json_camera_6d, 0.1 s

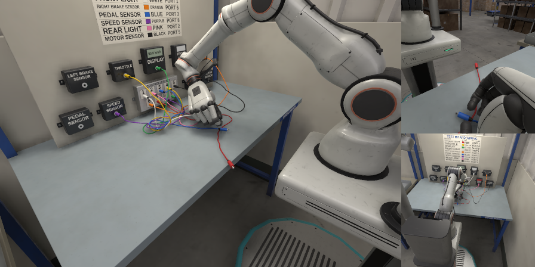R 86 -48 827, 54 74 40, -8 52 -85, 12, tips 24 43 154, 25 90 157, 9 62 105, -14 57 94, -31 55 84. Base. Camera 422, -2 -86 -52
{"arm": {"position": [0.086, -0.048, 0.827], "rotation": [0.835, -0.429, -0.343, -0.082, 0.520, -0.850], "gripper": 0.012, "thumb": [0.024, 0.043, 0.154], "index": [0.025, 0.090, 0.157], "middle": [0.009, 0.062, 0.105], "ring": [-0.014, 0.057, 0.094], "little": [-0.031, 0.055, 0.084]}, "base": [0.000, 0.000, 0.000]}

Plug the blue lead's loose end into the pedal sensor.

{"arm": {"position": [0.092, -0.029, 0.825], "rotation": [0.841, -0.446, -0.307, -0.039, 0.516, -0.856], "gripper": 0.012, "thumb": [0.024, 0.042, 0.154], "index": [0.024, 0.090, 0.157], "middle": [0.009, 0.062, 0.105], "ring": [-0.014, 0.057, 0.094], "little": [-0.030, 0.055, 0.084]}, "base": [0.000, 0.000, 0.000]}
